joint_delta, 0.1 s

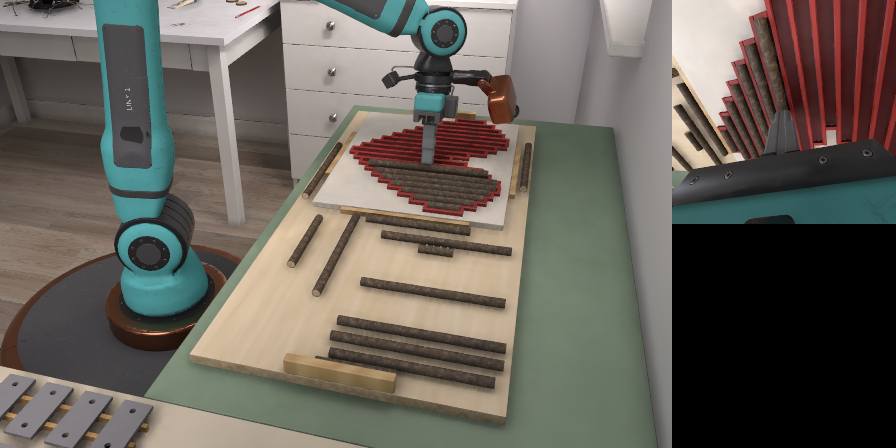R joints 2 -1 117 -12 67 23, 598 -57 61, -7 -19 -98, 34 92 -20, 0. Camera 372 -1155 603, 4 85 -52, 100 -6 -2

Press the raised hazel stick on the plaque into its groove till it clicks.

R502505512498483501501
